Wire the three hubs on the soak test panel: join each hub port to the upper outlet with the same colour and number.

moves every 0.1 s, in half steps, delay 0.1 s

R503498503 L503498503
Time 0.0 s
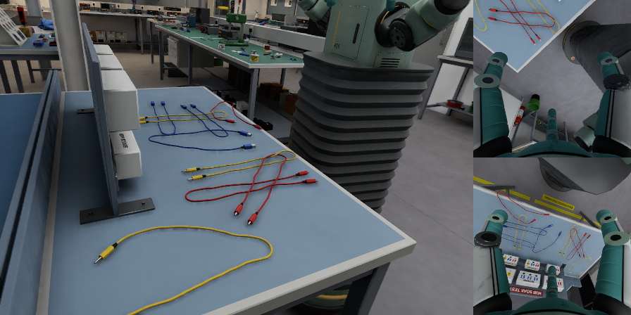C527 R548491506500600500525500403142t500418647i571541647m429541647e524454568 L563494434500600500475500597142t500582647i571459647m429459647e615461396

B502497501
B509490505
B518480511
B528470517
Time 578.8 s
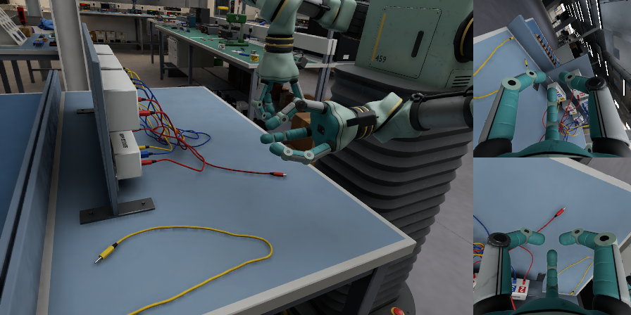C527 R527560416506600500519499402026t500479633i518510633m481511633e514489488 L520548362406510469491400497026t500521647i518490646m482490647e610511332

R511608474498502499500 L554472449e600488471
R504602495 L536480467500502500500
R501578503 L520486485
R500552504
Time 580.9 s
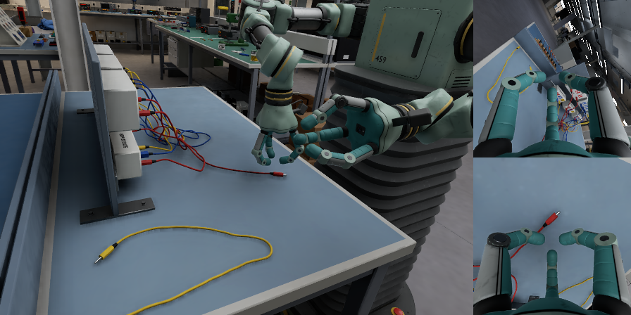C527 R529584411507600500517499401026t500479633i518510633m481511633e516507479 L530543353405510471490401496026t500521647i518490646m482490647e631507325

R539540515500506500500
R538544514
R525538508
R511528505
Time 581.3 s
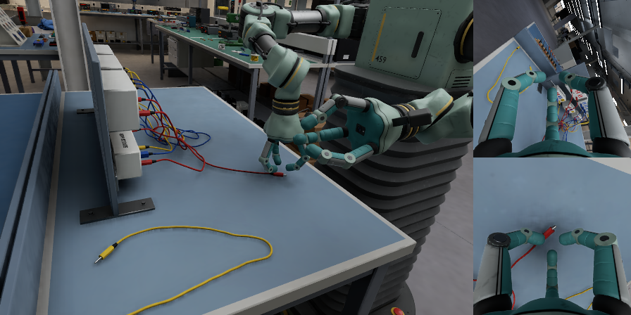C527 R535591413507600500514499401026t500479633i518510633m481511633e516512479 L530543353405510471490401496026t500521647i518490646m482490647e631507325

R505522504
R501514503
R501508503
hold
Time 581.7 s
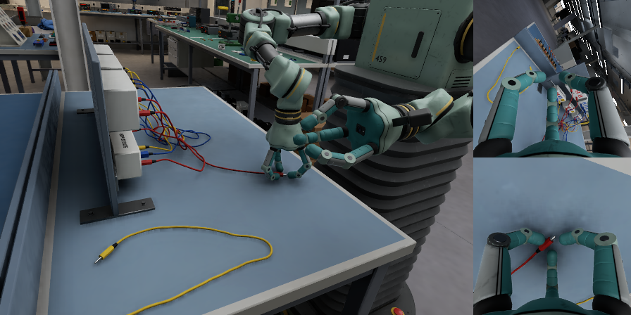C527 R536596413507600500514499401026t500479633i518510633m481511633e517515479 L530543353405510471490401496026t500521647i518490646m482490647e631507325

hold
hold
R501498503t500504500i496498500m504498500
R501500503t500505500m505497500
Ri495497500
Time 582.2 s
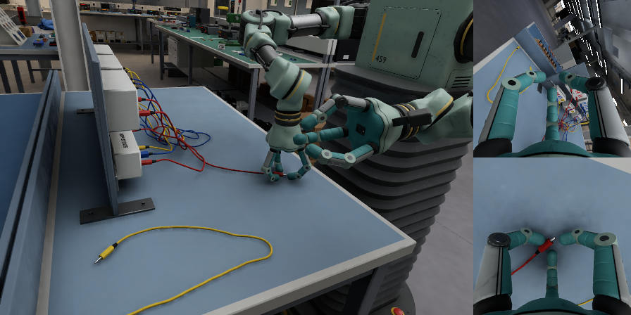C527 R536596413507600500514499401024t500480633i517510633m482510633e517515479 L530543353405510471490401496026t500521647i518490646m482490647e631507325

Rt500504500i495497500m505497500
Rt500504500i495497500m504497500
Rt500504500i500500499m504497500
Rt500501499i498499498m502499499
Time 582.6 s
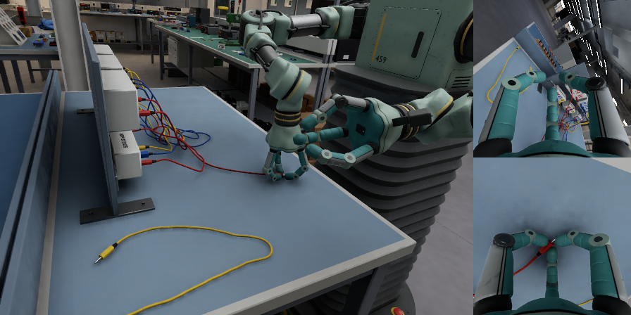C527 R536596413507600500514499401013t500485633i512507633m488507633e517516479 L530543353405510471490401496026t500521647i518490646m482490647e631507325

Rt500503497i494496496m505497496
Rt500506495i490493493m509495493
Rt500508494i490493493m510494492
Rt500507496i495495497m507494495
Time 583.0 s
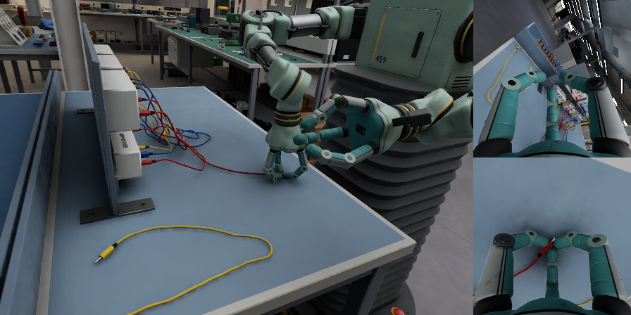C527 R536597413507600500514499401008t500486632i508506631m491507632e517516479 L530543353405510471490401496026t500521647i518490646m482490647e631507325

Rm505494496
hold
R501496503t500507496m505493495
R501492503
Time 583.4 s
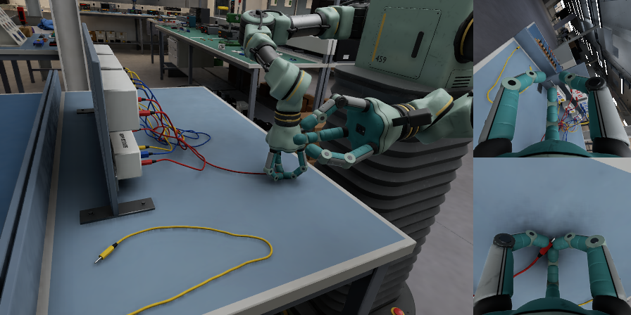C527 R536597413507600500514499401006t500486632i507506631m492507631e517516479 L530543353405510471490401496026t500521647i518490646m482490647e631507325

R501480503i497494497
R501454503
R501426503
R499394502
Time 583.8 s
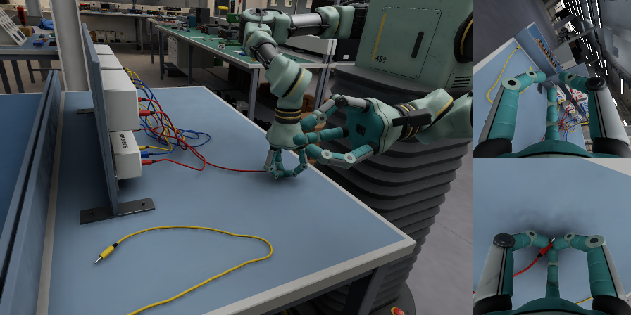C527 R536594413507600500514499401006t500486632i507506631m492506631e516514479 L530543353405510471490401496026t500521647i518490646m482490647e631507325

R497378503499498502500t500508495m505492495
R484378506497488501500
R473396508497470503500
R467424510496444505500
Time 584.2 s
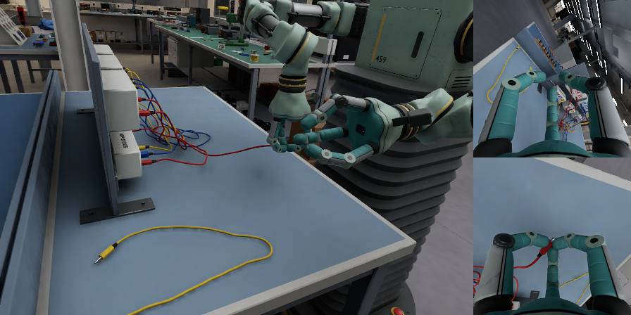C527 R535575413506600499516498401006t500486632i507506631m492506631e515501481 L530543353405510471490401496026t500521647i518490646m482490647e631507325

R468450508494420508500
R467466510496404509500i498493497m504492494
R466474509495400511500m505491494
R461476509497398512500
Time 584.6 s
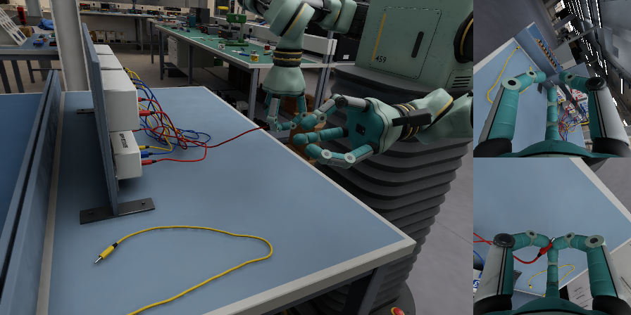C527 R529564414503600498555497416006t500486632i507505631m492506632e515491484 L530543353405510471490401496026t500521647i518490646m482490647e631507325

R458478510497398512500
R456480511500398511500
R456482511502398512500
R456482511503398512500
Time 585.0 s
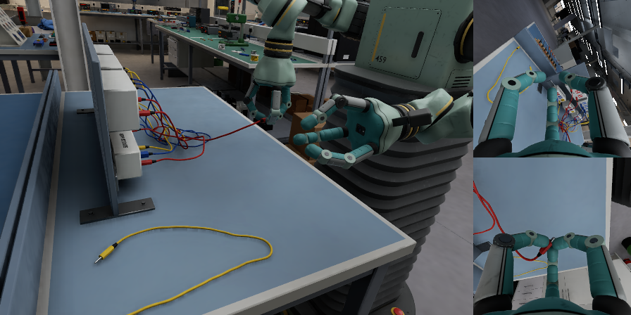C527 R522560416498600497593501464006t500486632i507505631m492506632e516486486 L530543353405510471490401496026t500521647i518490646m482490647e631507325

R456482511503398514500 L502496505
R456482511505400513500 L499496517
R454482511505400513500i500493497m505491493 L493498536
R455480509507398514500 L481498570
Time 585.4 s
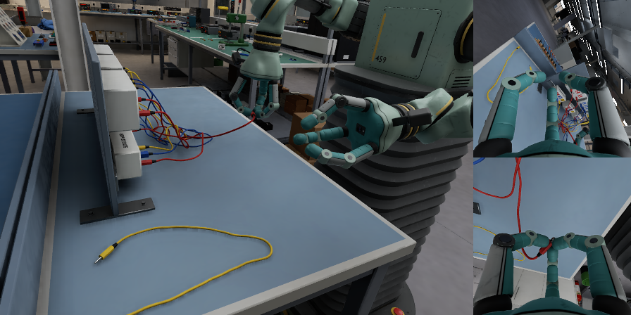C527 R513558417492600496597508524006t500486632i506505631m492506632e516482488 L530543353405510471490401496026t500521647i518490646m482490647e630507325

R454482511507398514500 L471498598e399524528
R454482511509398515500 L463496621
R455482513511400516500 L461496631499500502500
R456480511513400516500 L461498636
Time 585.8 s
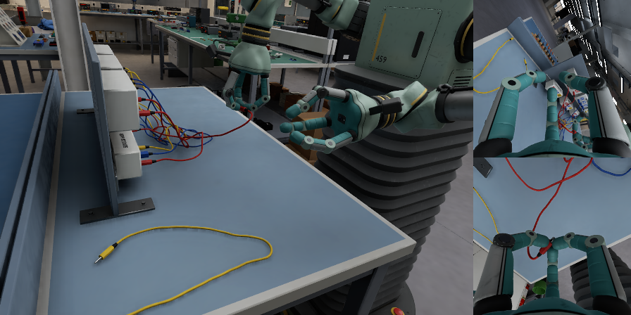C527 R505555418487599494564513576006t500486632i507505631m492506632e516479490 L525543367405510471490401496026t500521647i518490646m482490647e615511330

R457480510515400515500 L461498636e376564581
R457482510515402515500 L462498634e382560593
R458482510515404515500 L462498634e391560601
R463484510513416514500t500509494i500493498 L465498627e406556601
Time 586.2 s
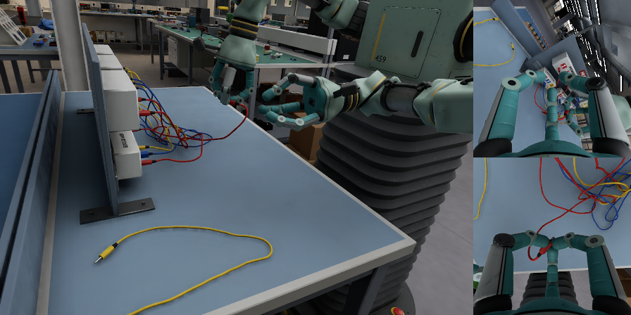C527 R497552420482598493508508599006t500486632i507505631m492506632e517476491 L518543391405510471491400497026t500521647i518490646m482490647e594522343

R470486509512430512500 L467496617
R481490505509452508500 L473496597
R488492503507468505500t500508495i501494499m503492495 L479496578499500502500
Rt500506496i502496500m502493496 L488496554
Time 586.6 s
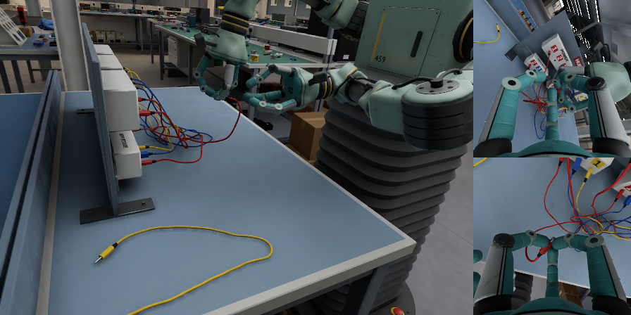C527 R490550421478597491463500593006t500486632i507505631m492506631e517474493 L511543412405510471491401497026t500521647i518490646m482490647e579533360

R500496500501494503500 L494498534
L497496516
Rt500508495
hold
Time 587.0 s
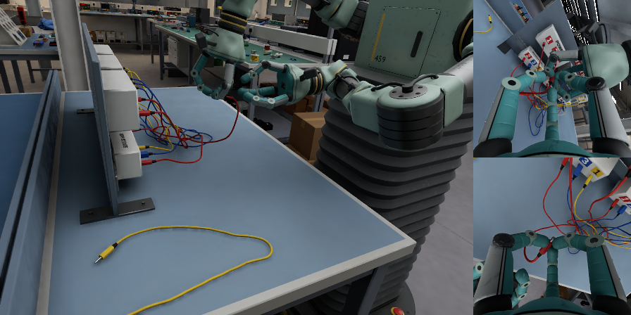C527 R489550421477597491457498590006t500486632i507505631m492506632e517474493 L509543419405509470491400497026t500521647i518490646m482490647e575536368

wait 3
R504498502
R504498500 L505498498
hold
hold
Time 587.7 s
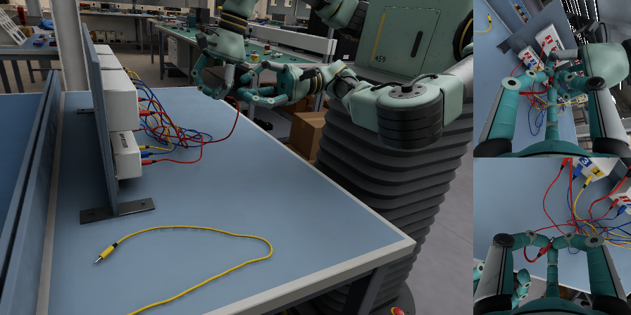C527 R489550421477597491457498590006t500486632i507505632m492506632e517474493 L509543419405509471491400497026t500521647i518490646m482490647e575536368

hold
hold
L499498508
L493502517
L480508526
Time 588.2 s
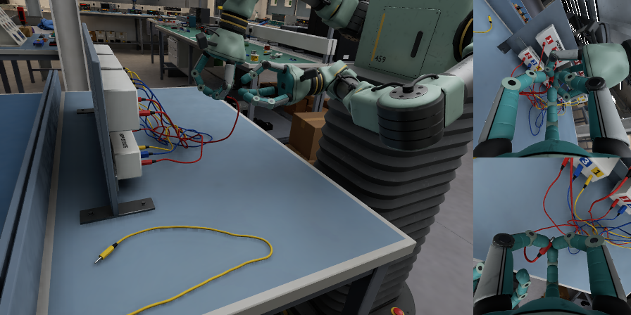C527 R490550421477597491457498590006t500486632i507505631m492506632e517474493 L509543419405509471491400497026t500521647i518490646m482490647e575536367

L470518529
L463526519
L464528508500502500500
L467520497e487466499
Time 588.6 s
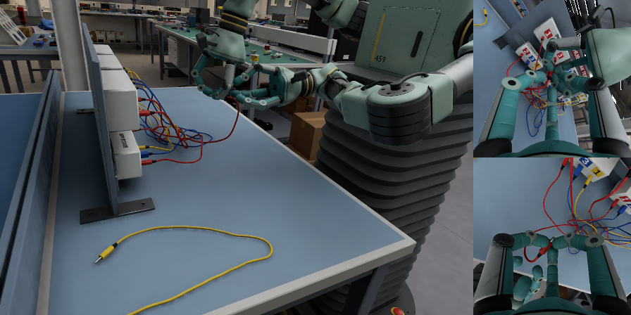C527 R490550421477597491457498590006t500486632i507505632m492506632e517474493 L504546423405509471491400497026t500521647i518490646m482490647e572536372

R504496500 L470508494
L477500492
L483498495
L489496495
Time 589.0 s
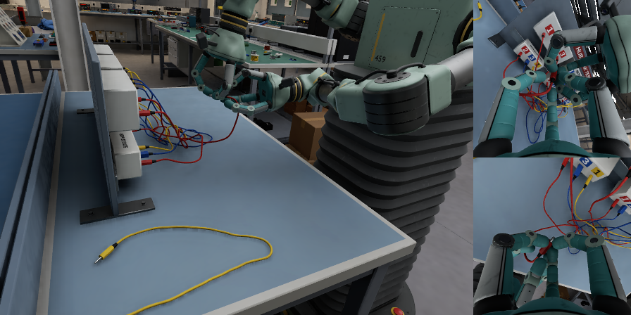C527 R490550421477597491457498590006t500486632i507505632m492506632e517474493 L498549422405509471491400497026t500521647i518490646m482490647e570532373

L493496497
hold
hold
hold
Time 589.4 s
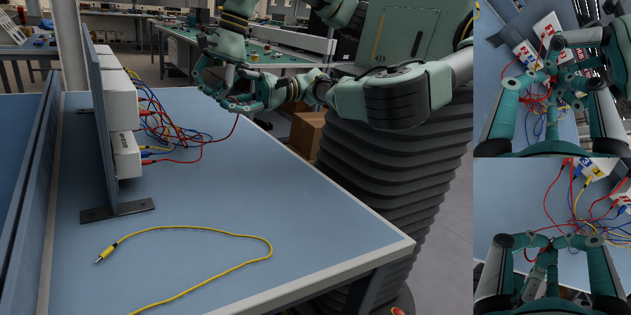C527 R490550421477597491457498590006t500486632i507505632m492506632e517474493 L496549422405509471491400497026t500521647i518490646m482490647e570530372

Lt500495500i497502500m504502500
Li496502500m505503500
Lt500495500i496502500
Lt500495500i496502500m505503500
Rt500507496i502495499 Lt500495500i496502500m505503499
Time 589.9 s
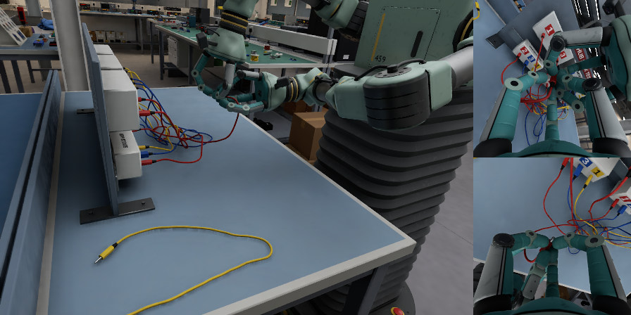C527 R490550421477597491457498590006t500486632i507505632m492506632e517474493 L496549422405509471491400497017t500516647i515492646m485491647e570530372

Lt500495500i496502500m505504499
Lt500500499i496502500m505504499
Lt500501499i496502500m505504499
L502498501i499500500m505504499
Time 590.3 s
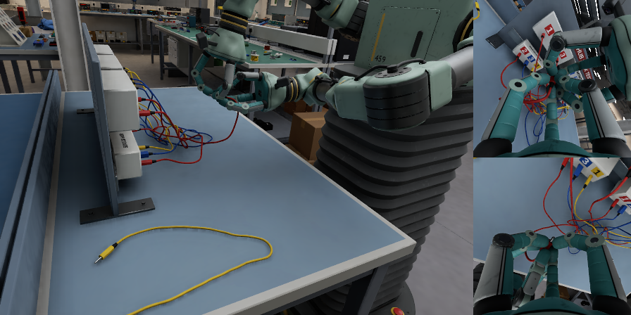C527 R490550421477597491457498590006t500486632i508505631m492506632e517474493 L496549422405509471491400497010t500513647i511494647m490493647e570530372

Lt500498500i498501499m502502499
Lt500492497i492505495m508505495
Lt500488494i485508491m513509491
Lt500489495i487507492m512508492
Lt500490495
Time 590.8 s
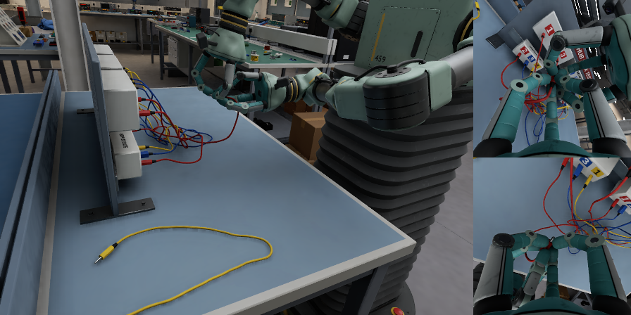C527 R490550421477597491457498590006t500486632i508505631m492506632e517474493 L496549422405509471491400497006t500513646i509495646m492494647e570530372

hold
hold
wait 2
Rt500504498i500498499m501497498
Rt500499500i499500500m501500500
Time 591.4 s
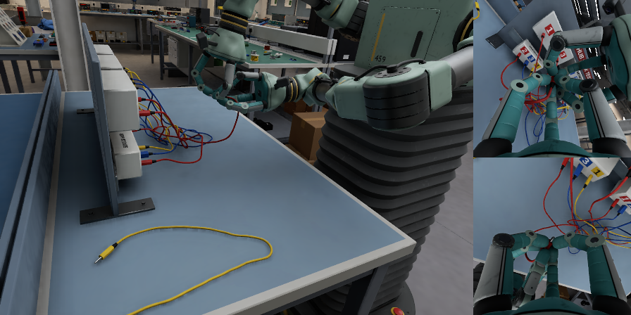C527 R490550421477597491457498590007t500486632i508505632m492506632e517474493 L496549422405509471491400497006t500513646i509495646m492494647e570530372

Rt500498500i501501500m499501500
Rt500497500i503501500m497501500
Rt500497500i504502500m496502500
Rt500494500i508504501m491504501
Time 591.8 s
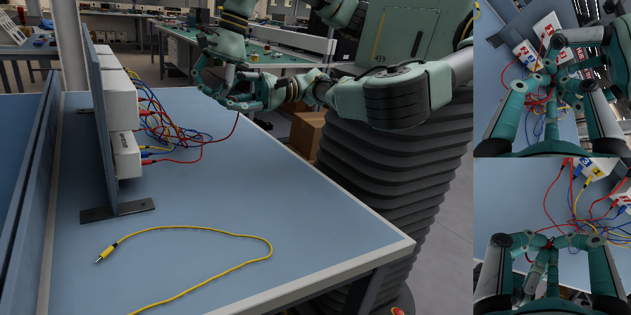C527 R490550421477597491457498590011t500483632i509506632m491507631e517474493 L496549422405509471491400497005t500512646i508494646m492494646e570530372

Rt500497500i507504501m490504501 Li489508493
Rm489504501
Ri503502500m491502501
Ri502501500m493500502
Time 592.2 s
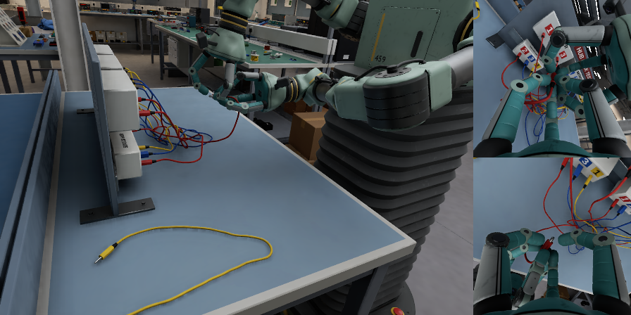C527 R490550421477597491457498590025t500479632i517510633m482512631e517474493 L496549422405509471491400497005t500513646i509495646m493494646e570530372

hold
Lt500490495i489509493m511509493
R502496501m497498502 Lt500488494i487510491m512510491
R498492499m498497502 Lt500487493i485511490m514511490
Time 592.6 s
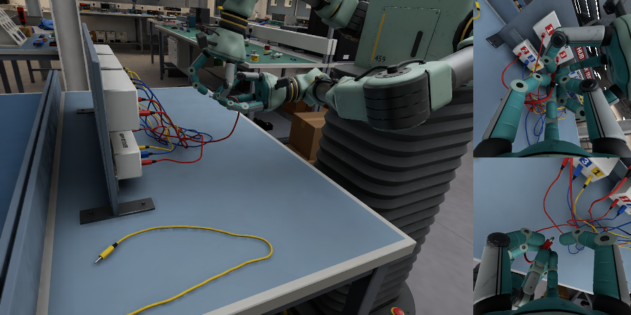C527 R490550421477597491457498590028t500479632i518511633m480513632e517474493 L496549422405509471491400497005t500513646i509495646m493494646e570530372

R493484501 Lt500486492i484511489m515511489
R488476502500500500500m500497501 Lt500488494i487510491m512510492
R487462516 Lt500490495i490508493m509508494
R487446540m503500499
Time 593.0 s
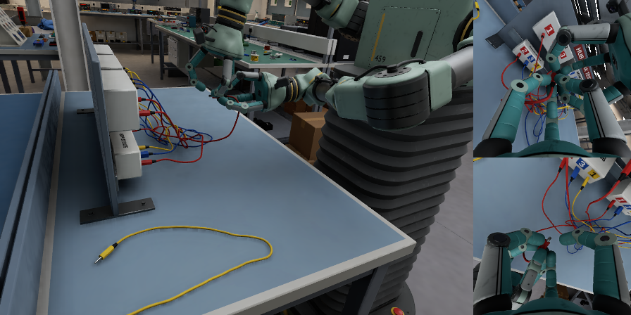C527 R488547421477597491457498590028t500479632i518511633m478510634e518473493 L496549422405509471491400497005t500513646i509495646m492495646e570530372

R489440565m503501499 Li490508494
R492444584m503501499 Lm510507494
R496460579
R499472563
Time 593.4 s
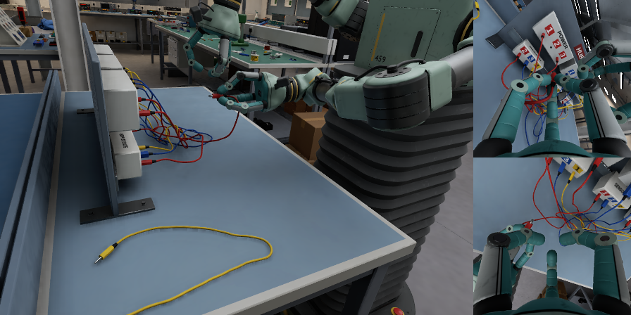C527 R486538432477597491457498590026t500479632i518511633m481511633e518468502 L496549422405509471491400497005t500513646i509495646m492495646e570530372

R500484535
R503492514
hold
hold
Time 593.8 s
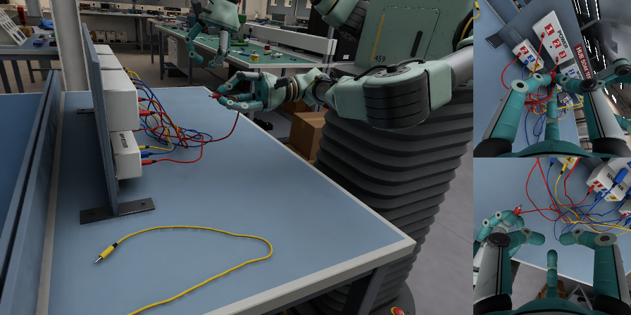C527 R485535438477597491457498590026t500479632i518511633m482511633e518465510 L496549422405509471491400497005t500513646i509495646m492495646e570530372

Li491509494
hold
hold
R501498513503494499500
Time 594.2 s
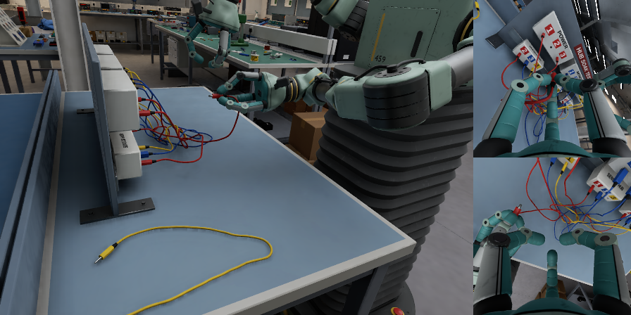C527 R485535438477597491457498590026t500479632i518511633m482511633e518465510 L496549422405509471491400497005t500513646i509495646m492495646e570530372

R497500532506486496500 L500496500
R491502566510470491500 L484492497500494500500
R488504595514458488500 L461488494501488498500
R484506619515448485500 L431488488501484498500
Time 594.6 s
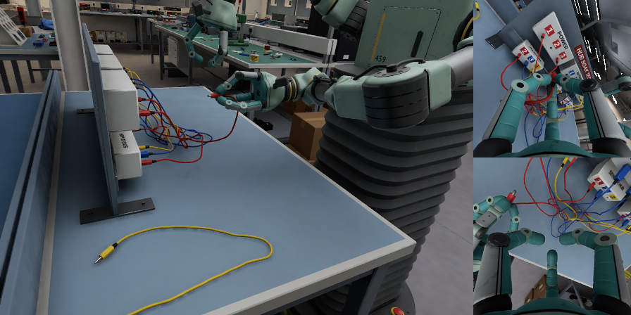C527 R484536445481598493447496585026t500479632i518511633m482511633e518465514 L494549421405509470491400497005t500513646i509495646m492495646e570530373

R481508629516442483500 L414494483501484498500
R481508625513442484500 L412500473501488498500e474462535
R485506611511448485500 L418508467t500488493i489510492m512507492e477460527
R489506591508456486500 L426512464t500486493i487511491m514508491
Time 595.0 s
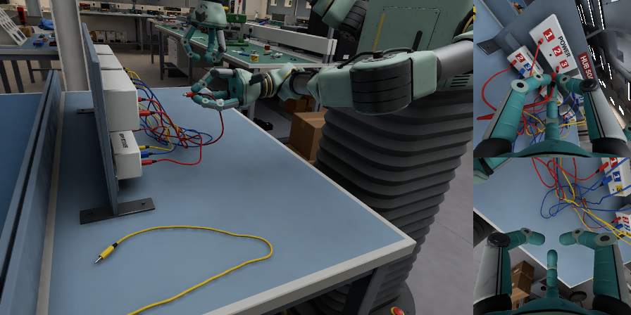C527 R481538467492600497422496562026t500479632i518511633m482511633e519467528 L479548418408511461490401496005t500513646i509495646m492495646e565526379

R495504572507466488500 L431516464500500500500t500485492i486512490m515509490
R497500549506476492500 L440514468
R497498532504484495500 L448510473
R500498515 L465508481
